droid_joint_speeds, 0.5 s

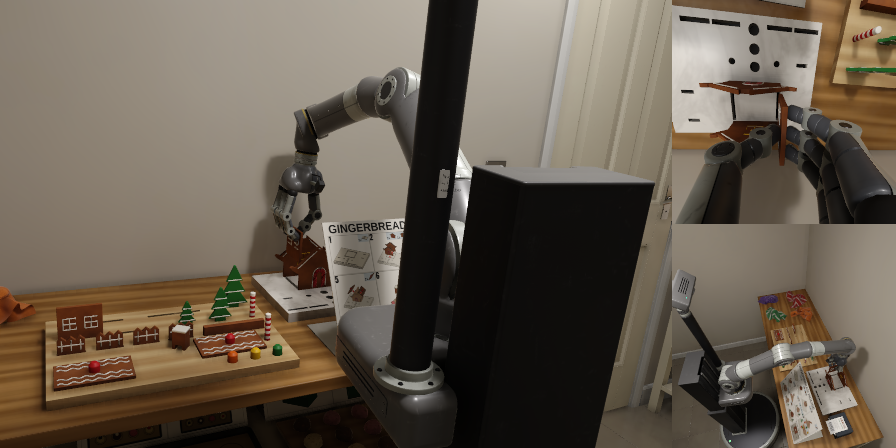R joints 8 51 21 61 -36 84 -112, 757 61 174, -2 10 -99, -13 99 10, 2, tips 0 -15 176, 30 10 178, 0 10 178, -30 10 177. Torso joints 803. Base. Camera -630 497 594, 90 -36 -26, -35 -93 7

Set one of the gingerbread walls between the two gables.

[0.01, 0.11, 0.00, 0.10, 0.05, -0.25, 0.12, 1.00, 0.000, 0.000, 0.000, 0.000, 0.000, 0.000, 0.000, 0.000, 0.000, 0.000, 0.000, 0.000, 0.000, 0.000, 0.000, 0.000]
